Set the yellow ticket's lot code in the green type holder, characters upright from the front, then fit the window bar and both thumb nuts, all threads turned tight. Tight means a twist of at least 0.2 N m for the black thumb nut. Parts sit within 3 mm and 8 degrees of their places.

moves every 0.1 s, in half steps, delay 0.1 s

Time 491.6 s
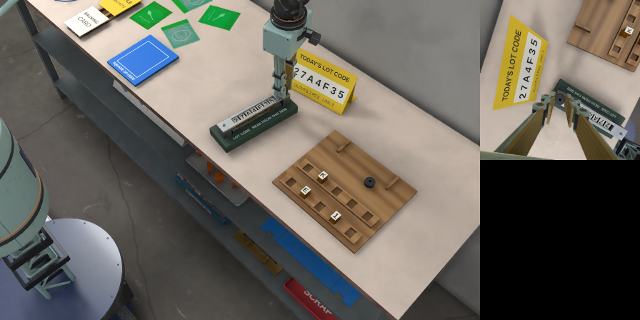C555 R526766499500600500447500415027e456589473

R500500500500578500500
R500500500500578500500
R500500500500576500500
R500500500500576500500
R500500500500578500500
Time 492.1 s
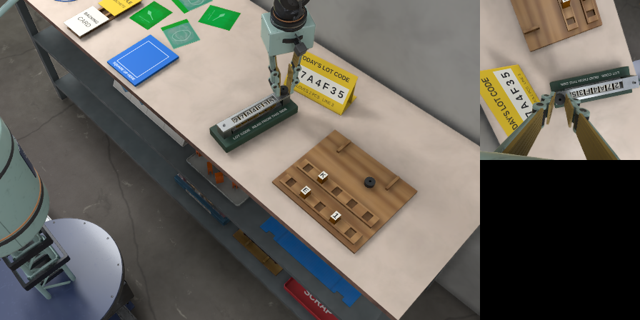C555 R526766499500600500402500481027e456589473

R500500500500578500500
R500500500500578500500
R500500500500578500500
R500500500500578500500
R499500502500576500500
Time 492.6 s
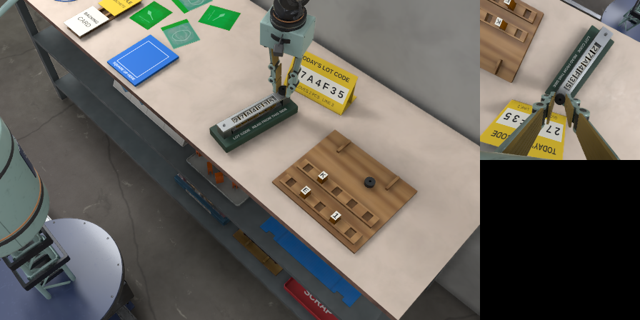C555 R526766499500600501415500553027e456589473

R499500502500576500500
R500500500500578500500
R500500500500578500500
R500500500500578500500
R499500502500578500500
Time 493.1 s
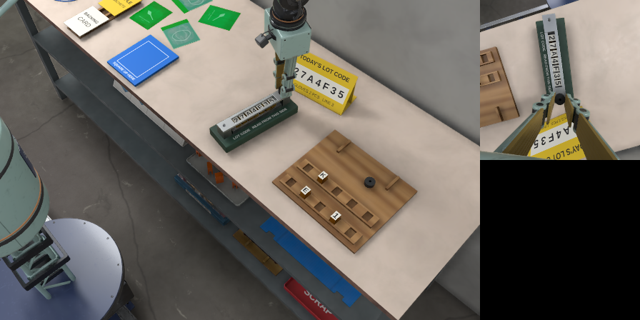C555 R526766499500600500474500597027e456589473

R499500502500578500500
R499500502500578500500
R500500500500578500500
R500500500500578500500
R499500502500578500500
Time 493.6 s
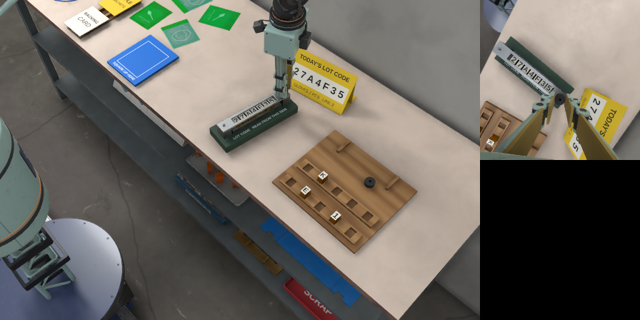C555 R526766499501600500546500589027e456589474

R499500502500580500500
R499500502500578500500
R500500500500486500500
hold
hold
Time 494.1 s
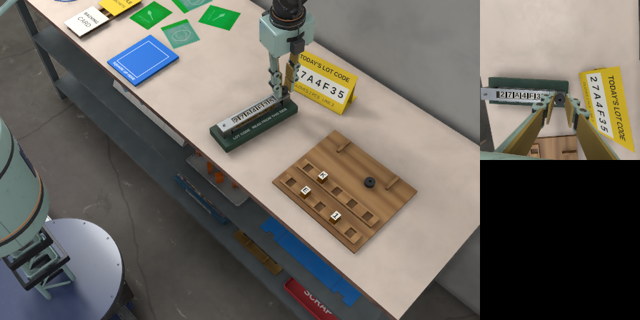C555 R526766499500600499587500550027e456589474

hold
hold
R500500500500510500500
R500500500501522503500
R500500500501520503500
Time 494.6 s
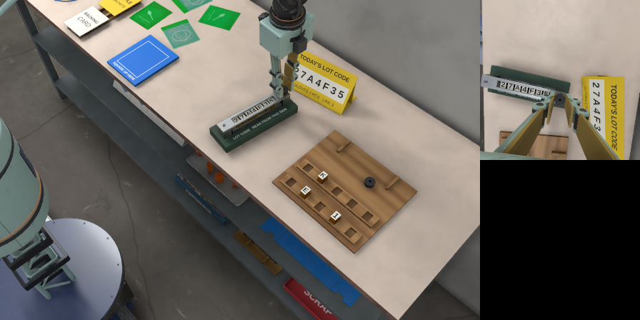C555 R526766499501600499578500563027e456589474

R500500500502512501500
hold
hold
R500500500498504499511
hold
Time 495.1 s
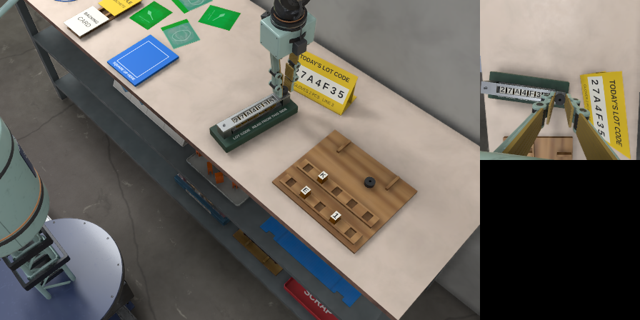C555 R526766499499600500582500557027e456590473

R500500500500504500500
hold
R500498500
R500496500
R500490500
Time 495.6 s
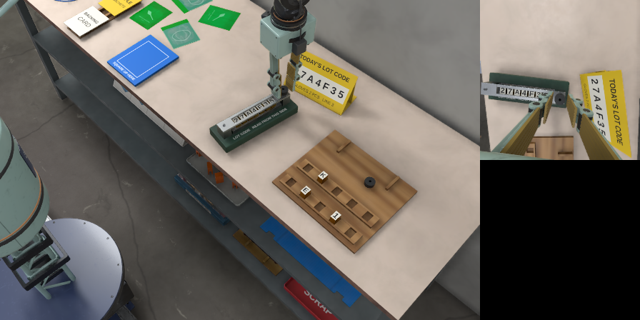C555 R526766499500600500583500556038e456589473

R500480500
R505472491500494500500
R516470480500486500500
R531478462500472500500
R547488441500456500500
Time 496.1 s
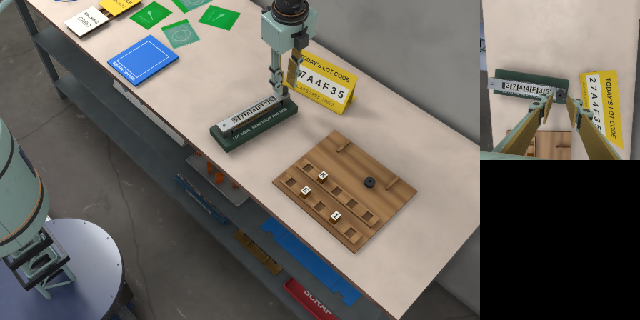C555 R527760497500600500580500560038e455586471

R559496426500444500500
R564500419500440500500
R564500417500440500500
R567500416499438497500
R566502418499438497500
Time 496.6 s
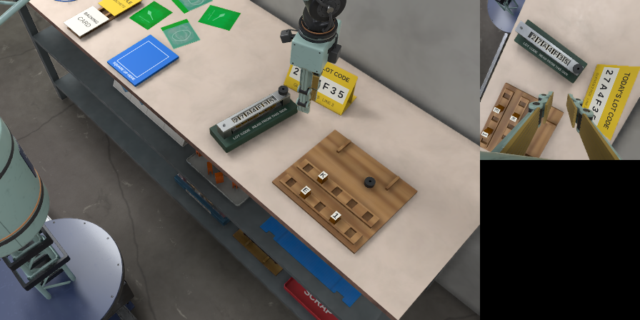C555 R543758477499600501540500591038e462591458

R564502417499438497500
R567500416499438497500
R566502418499438497500
R566502418499438497500
R564502417499438497500
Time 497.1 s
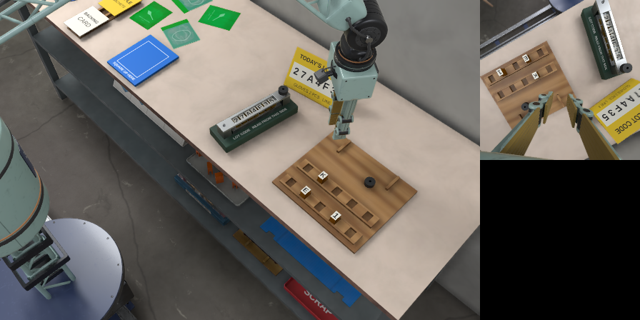C555 R561758455498600501482499598038e470600443

R564512419499440496500
R561532420499440496500
R555550433498448495500
R541564451498462495500
R524562470498478495500
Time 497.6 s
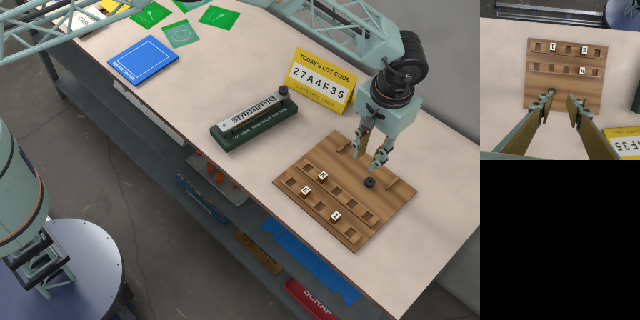C555 R578764433498600501432498573038e479617430

R510554489497492497500
R502536501497498497500
R501520504
R499508502
hold
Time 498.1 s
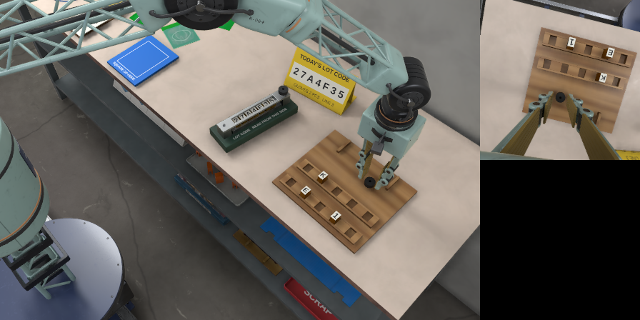C555 R581776429499600500424499565038e483627428

hold
hold
hold
hold
R500502500502502501500
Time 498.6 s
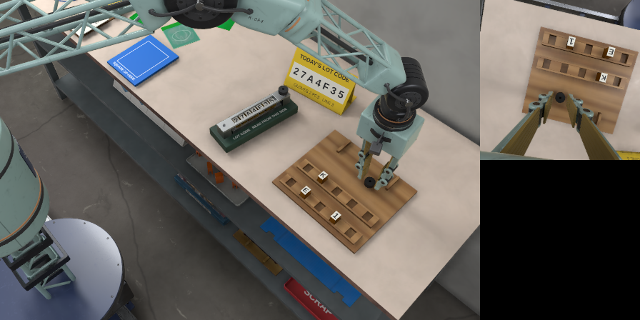C555 R581776429500600499425500566038e483626429

R499508502
R498516499
R499520502501500498500
R500516500
R500510500500500500484
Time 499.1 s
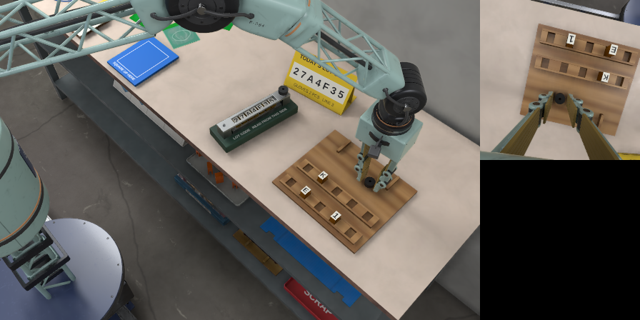C555 R581779429500600500425500566038e483628428

hold
hold
hold
hold
hold
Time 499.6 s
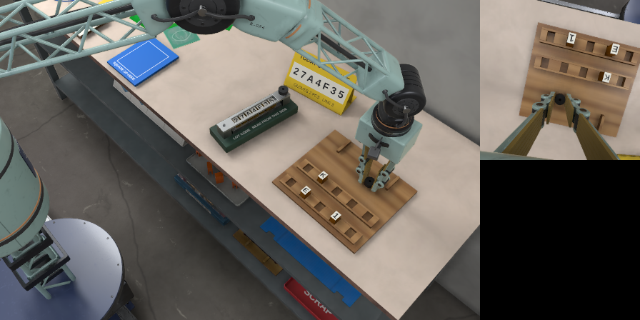C555 R581781429500600500425500566027e484629428

hold
R500494500500500500492
R500484500
R498462499
R495442502500498500500
R480426508500486500500
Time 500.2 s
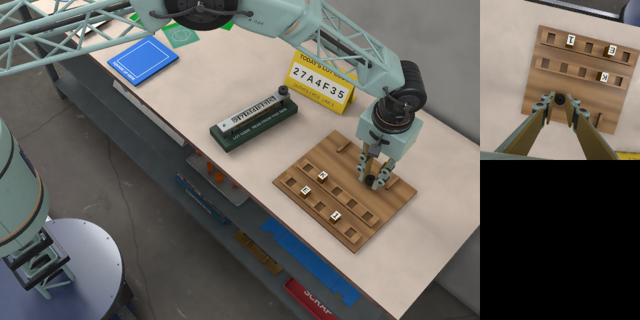C555 R581777429500600500425500566027e482626428

R460422517499474502500
R434434529499456502500
R412452536499442504500
R400474540501434504500
R397488543500430506500
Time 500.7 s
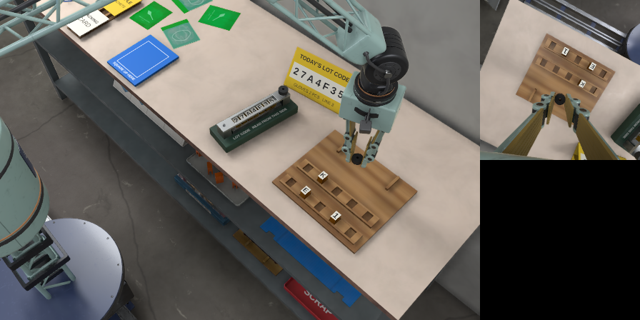C555 R567759435502600500408502539027e472602432

R397500543500430506500
R395502542500430506500
R393500542500430506500
R396500545500430506500
R397502543501430504500
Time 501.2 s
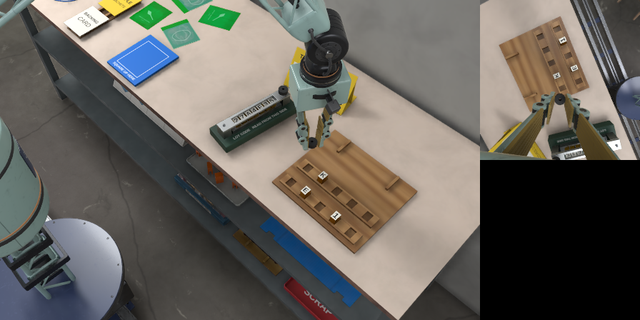C555 R538757447502600500404502473027e460584439

R397502543501430504500
R395500542501430504500
R395500542500430506500
R395502542500430506500
R399502544501432504500
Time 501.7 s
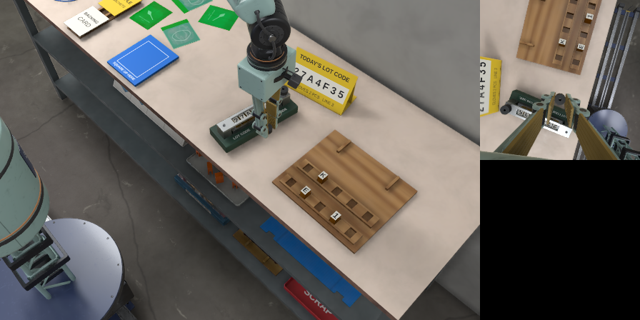C555 R510758458502600500441501419027e449572448

R402508541501436504500
R412512536501442504500
R437518526501456504500
R463522514501474504500
R483520506501488504500
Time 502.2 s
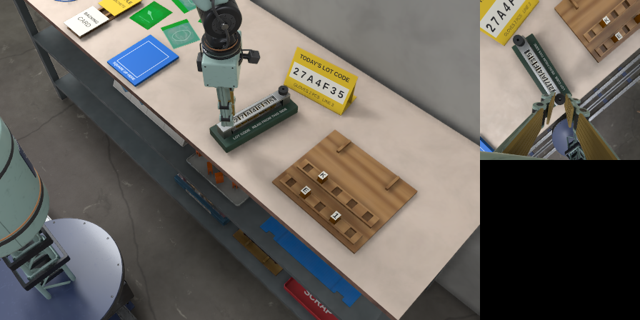C555 R486760469502600500493500400027e442566457

R497514503
R500508500
hold
R500502500
hold
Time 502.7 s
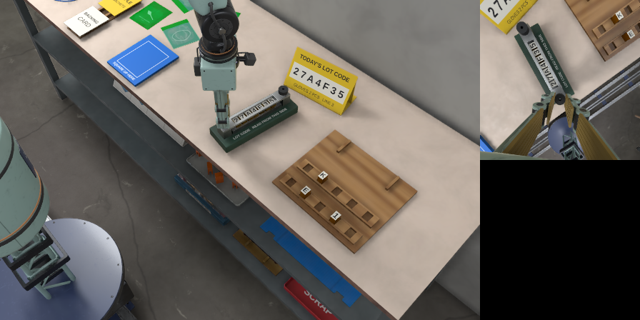C555 R484763469499600500499500400027e444568459

hold
hold
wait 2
R503502499
R503508499
R500512500
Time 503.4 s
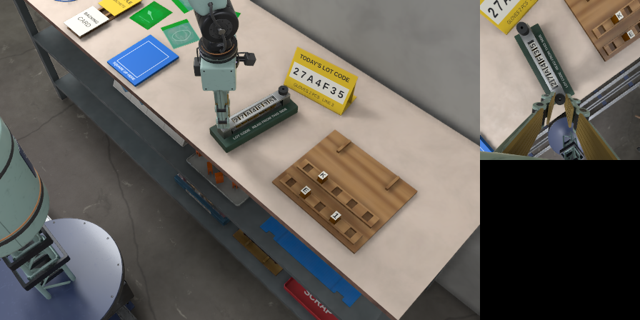C555 R484763469500600500499500400027e444568459

R500508500
R500506500501504498500
R502504501500518500500
R502502501500534500500
R502502501500554500500
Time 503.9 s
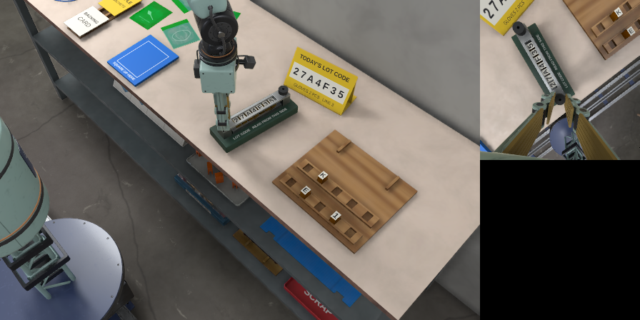C555 R484765469500600500493500400027e445570459

R502502501500572500500
R502502501501578498500
R502502501501578498500
R502502501500580500500
R502502501500580500500
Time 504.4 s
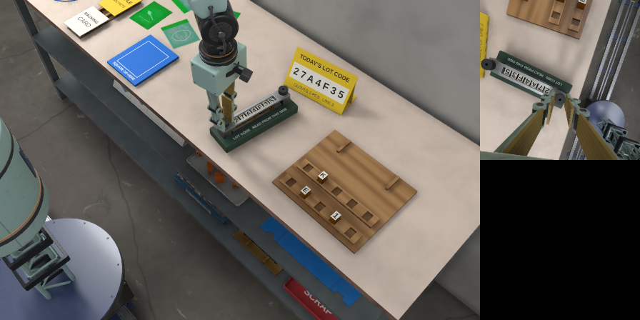C555 R484765469500600500434500425027e445570459

R502502501500578500500
R502502501500580500500
R502502501500580500500
R502502501500578500500
R502502501500580500500
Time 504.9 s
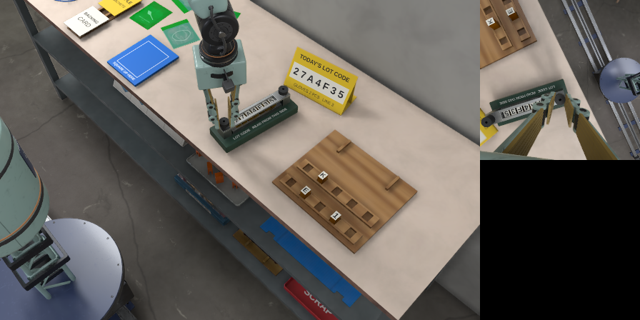C555 R484765469500600500400500491027e445570459

R502502501500580500500
R502502501500580500500
R500502500500580500500
R500502500500578500500
R500502500500578500500
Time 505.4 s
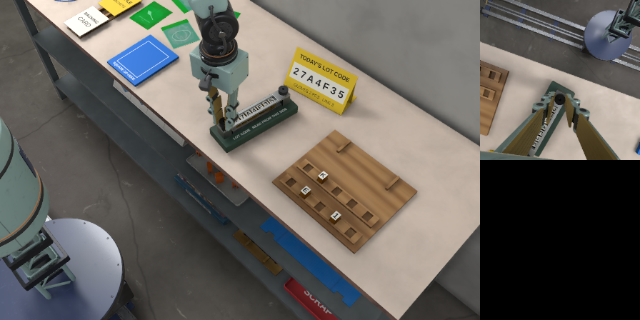C555 R484765469500600500422500562027e445570459

R502502501500580500500
R500502500500580500500
R500502500500578500500
R500502500500580500500
R500502500500580500500
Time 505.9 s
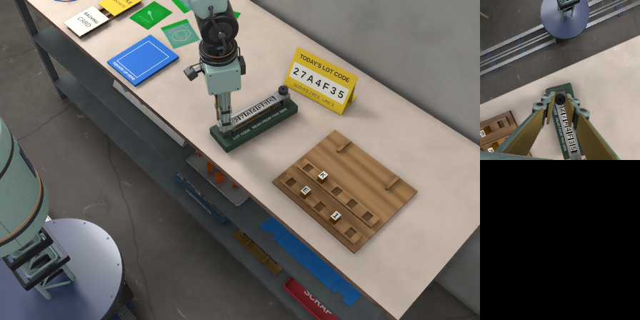C555 R484765469500600500485500599027e445570459

R500502500500578500500
R500502500500578500500
R500502500500578500500
R500502500500578500500
R500502500500580500500
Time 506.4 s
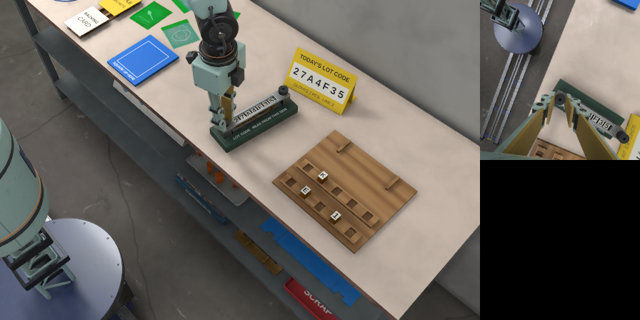C555 R484765469500600500557500582027e445570459

R500502500500580500500
R500502500500578500500
R500502500500578500500
R500502500500578500500
R500502500500578500500
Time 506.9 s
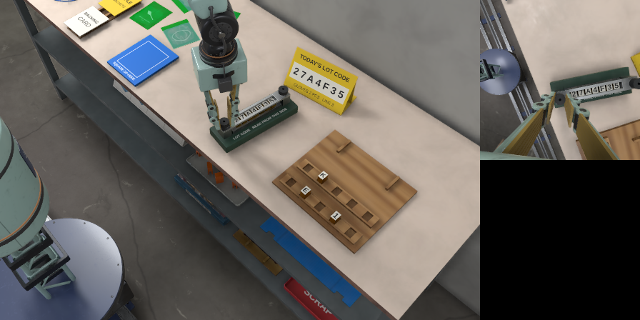C555 R484765469500600500596500527027e445570459

R500502500500578500500
R500502500500578500500
R500502500500578500500
R502502501500578500500
R502502501500576500500
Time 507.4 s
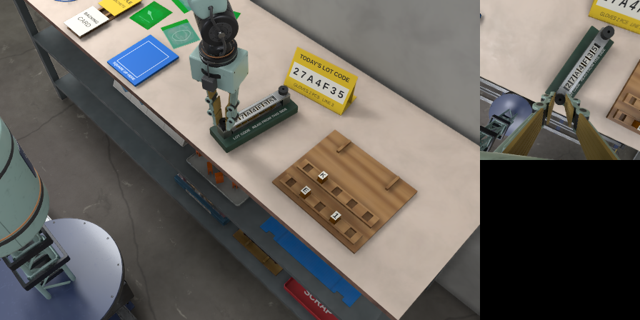C555 R484765469500600500585500447027e445570459

R502502501500562500500
R502502501500544500500
R502502501500524500500
hold
hold
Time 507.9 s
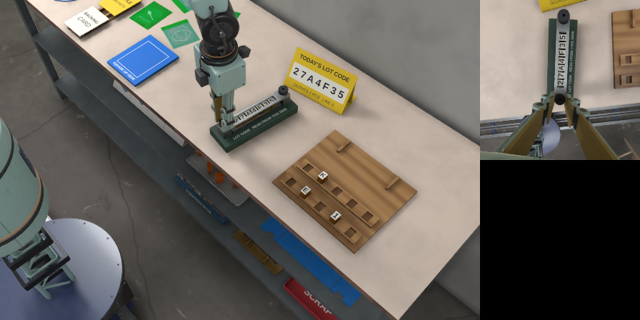C555 R484765469500600500548500412027e445570459

R500500500500500500500
hold
hold
hold
R500500500500500500510
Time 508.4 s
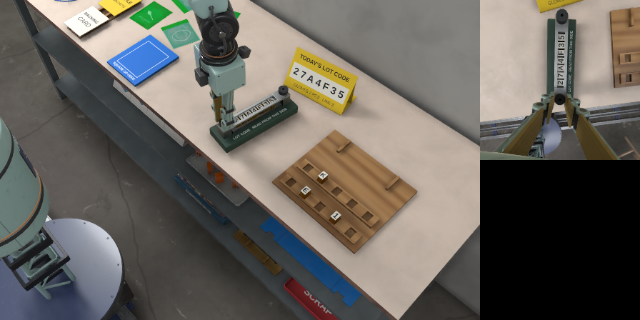C555 R484765469500600500548500412027e445570459

R500500500500500500508
hold
hold
R500500500500498500500
R500500500500484500500
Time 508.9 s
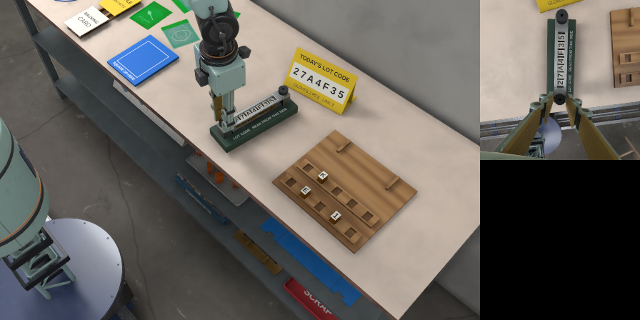C555 R484765469500600500548500412035e445570459

R502500501500468500500
R502502501500448500500
R500502500500430500500
R498500499501422498500
R500498500501422498500
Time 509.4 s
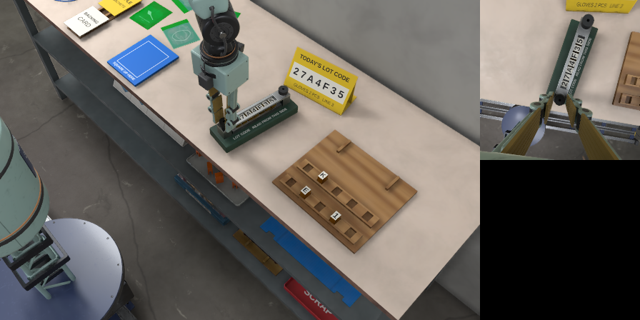C555 R484766469500600500572500431035e445570459

R500500500500422500500
R500500500499422502500
R500500500500422500500
R500500500500422500500
R500500500500420500500
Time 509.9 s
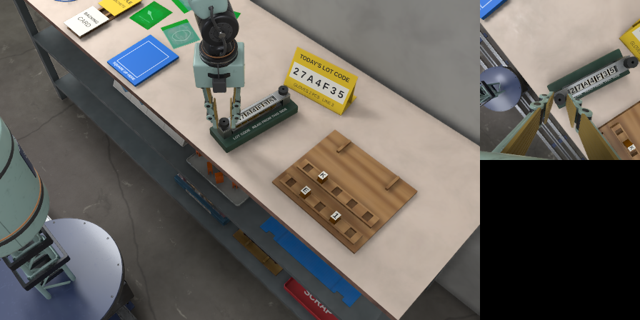C555 R484765469500600500600500507035e445570459

R500500500500420500500
R500500500500422500500
R500500500500422500500
R500500500500422500500
R500500500500422500500
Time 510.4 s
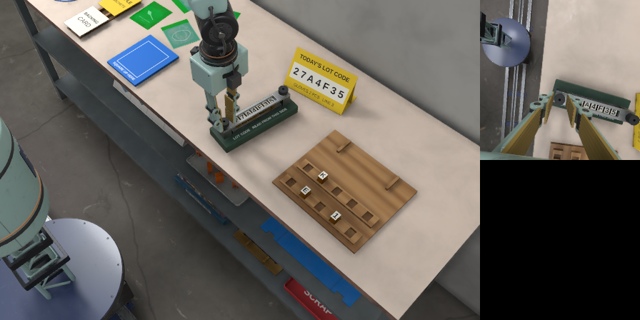C555 R484765469500600500568500574035e445570459

R500500500500422500500
R500500500500422500500
R500500500500420500500
R500500500500422500500
R500500500500422500500
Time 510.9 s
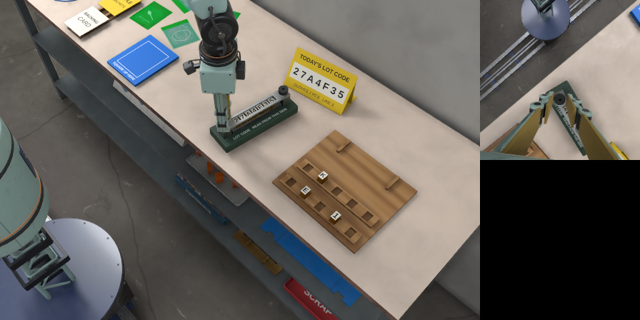C555 R484765469500600500499500600035e445570459

R500500500500422500500
R500500500500420500500
R500500500500420500500
R500500500500422500500
R500500500500422500500
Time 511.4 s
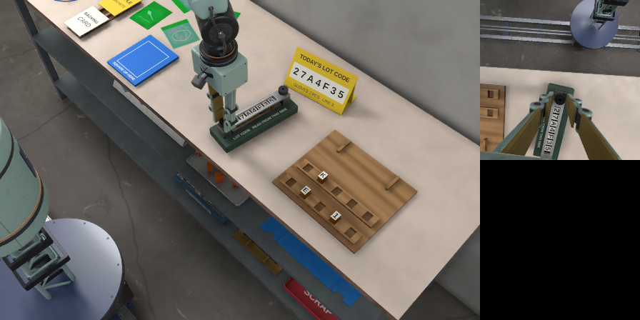C555 R484765469500600500430500572035e445570459

R500500500500422500500
R500500500500422500500
R500500500500422500500
R500500500500422500500
R500500500501422498500
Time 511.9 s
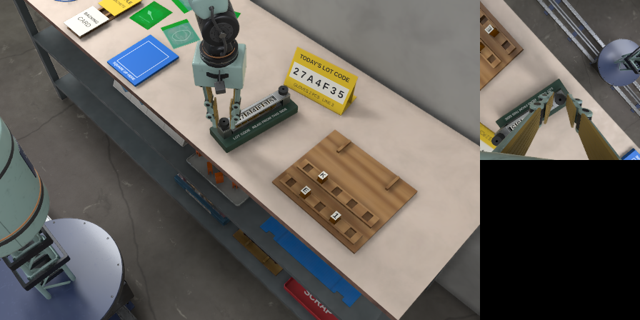C555 R484765469499600500400499504035e445570459

R500500500501422498500
R500500500500422500500
R500500500500422500500
R500500500500422500500
R500498500500420500500
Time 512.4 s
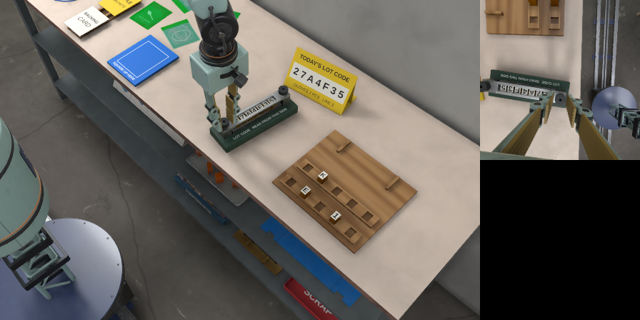C555 R484765469500600500420500441035e445570459

R500500500500420500500
R500500500500422500500
R500500500500436500500
R500500500500452500500
R500500500500474500500
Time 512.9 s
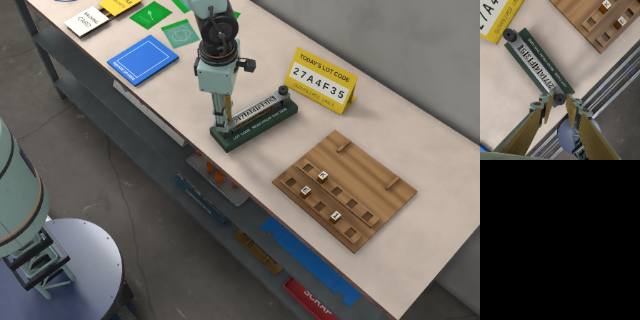C555 R484765469500600500487500401035e445570459

R500500500500492500500
hold
R500500500500502500487
hold
R500500500500500500500
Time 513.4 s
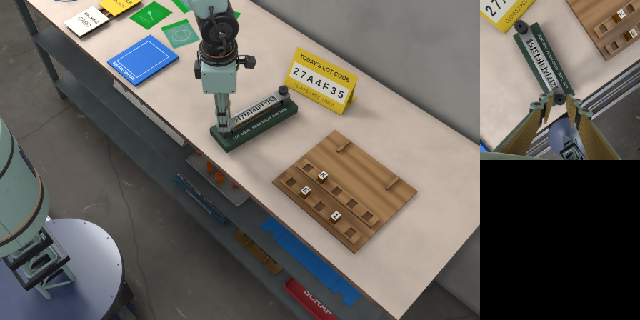C555 R484765469500600500498500400034e445570459

hold
hold
R500500500500500500492
hold
hold
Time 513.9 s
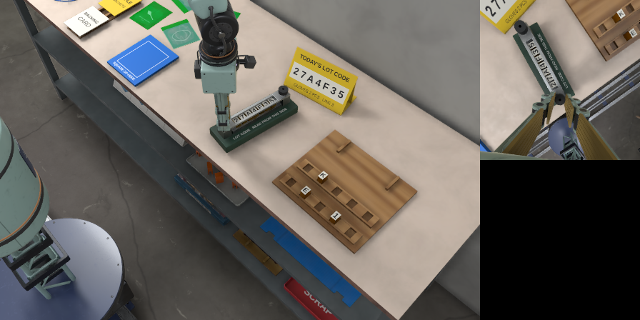C555 R484765469500600500498500400027e445570459

R500500500500516500500
R500500500500536500500
R500500500500556500500
R500500500500572500500
R500500500500578500500
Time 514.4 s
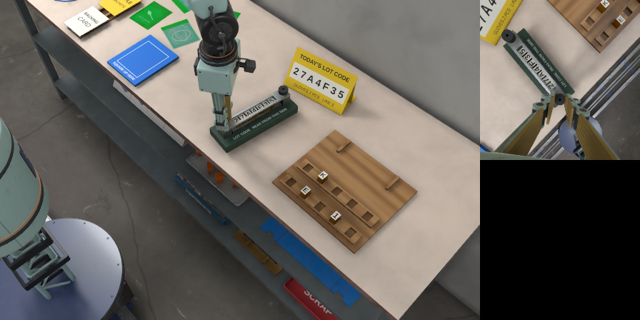C555 R484765469500600500473500404027e445570459

R500500500500578500500
R500500500500578500500
R500500500500578500500
R502500501500578500500
R502500501500578500500
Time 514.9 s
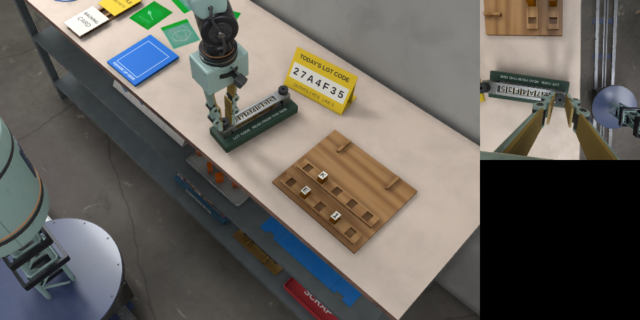C555 R484765469500600500414500448027e445570459

R502500501500578500500
R502500501500580500500
R502500501500580500500
R502500501500578500500
R502500501500578500500
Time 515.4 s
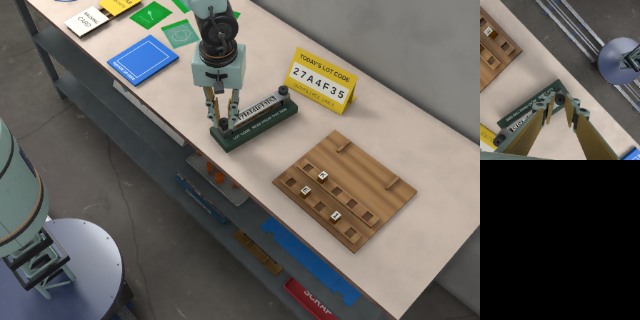C555 R484765469500600500402500522027e445570459

R502500501500578500500
R502500501500580500500
R502500501500578500500
R502500501500578500500
R502500501500578500500
